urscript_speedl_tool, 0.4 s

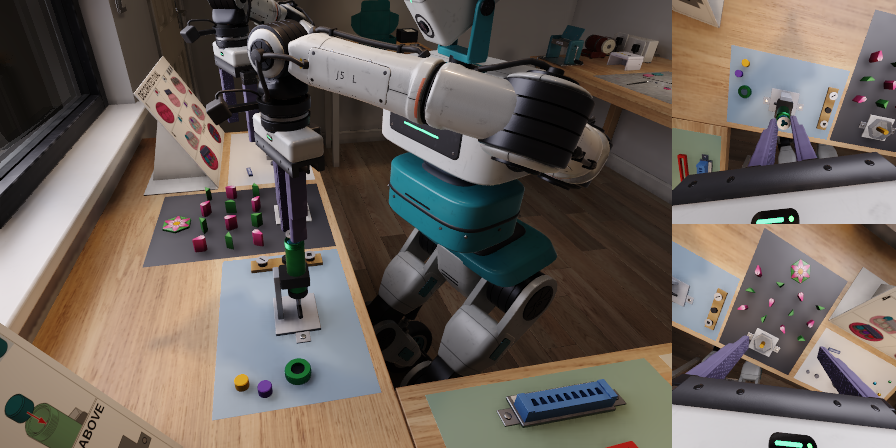R -206 325 907, 0 100 0, -50 0 86, 128. L -68 360 550, 0 100 0, -50 0 87, 24. Base. Camera 541, 0 54 84, 100 1 0

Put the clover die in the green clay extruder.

speedl(in_tool([0.000, 0.000, 0.000, 0.00, 0.00, 0.00]), a=5) # right
rq_move(0) # right
speedl(in_tool([0.002, -0.002, 0.018, 0.00, 0.00, 0.00]), a=5) # left
rq_move(213) # left
set_base([0.000, 0.000, 0.000])
